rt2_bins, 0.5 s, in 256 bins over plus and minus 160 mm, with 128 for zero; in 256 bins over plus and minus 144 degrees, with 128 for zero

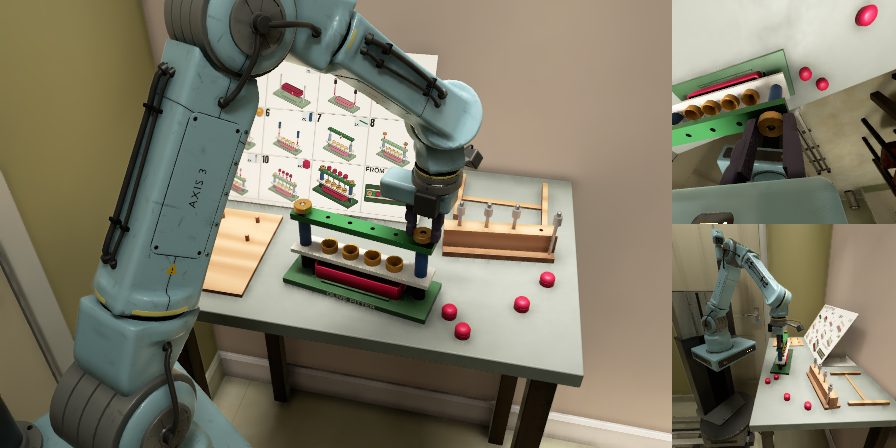R 541 4 149, 0 0 -100, 35 -94 0, 27. Base. Camera -27 -457 736, 50 60 -62, 75 -66 -3

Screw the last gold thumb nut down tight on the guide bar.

0 125 127 128 128 128 113 193 128 128 128
